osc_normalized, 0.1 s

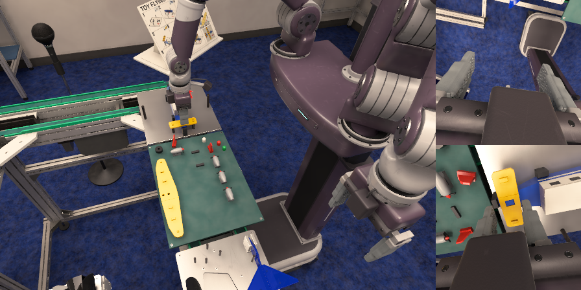R 428 -199 1010, 0 0 -100, -6 -100 0, 39. L 252 399 1234, 0 0 -100, 0 -100 0, 94. Base. Camera 563 522 1685, -23 -62 -75, -95 32 3

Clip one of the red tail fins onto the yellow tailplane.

[-0.016, 0.030, 0.012, -0.001, 0.001, -0.103, 0.20, 0.000, 0.000, 0.000, 0.000, 0.000, 0.000, -1.00, 0.000, 0.000, 0.000]
